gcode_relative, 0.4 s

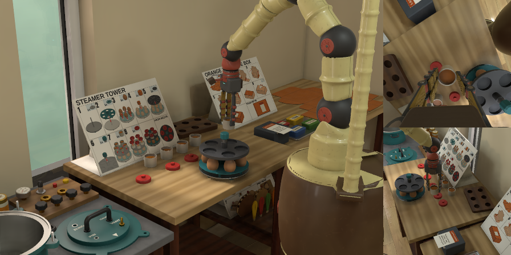R 440 -299 139, 1 -1 -100, -58 82 -1, 48. Base. Camera 75 1824 928, 22 -91 -36, -97 -24 0

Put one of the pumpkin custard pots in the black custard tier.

G91 G1 X-35.9 Y82.7 Z20.2 A0.0 B0.0 C0.0 S42.4
